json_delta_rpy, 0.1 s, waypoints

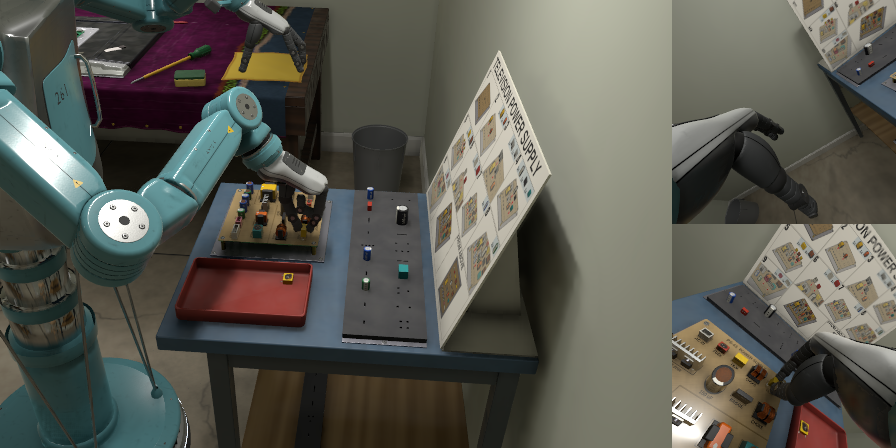R 509 -149 51, 0 0 -100, 97 -23 0, 0, tips 15 38 124, 16 57 126, 7 45 63. L 470 261 170, 0 0 -100, -100 0 0, 96, tips 15 12 123, 21 -106 124, 4 -106 125. Base. Camera 455 -1037 654, 10 82 -56, 99 -11 2

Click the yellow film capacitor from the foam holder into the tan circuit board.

{"right": {"position": {"x": -0.7, "y": 0.2, "z": -0.9}, "rotation": {"roll": -0.1, "pitch": -0.1, "yaw": 0.3}, "thumb": {"thumb_x": 1.0, "thumb_y": 9.4, "thumb_z": -2.9}, "index": {"index_x": 1.4, "index_y": -9.3, "index_z": -3.1}, "middle": {"middle_x": 0.0, "middle_y": 0.0, "middle_z": -0.2}}, "base": {"forward": 0.1, "left": 0.0, "turn_left": 0.0}}
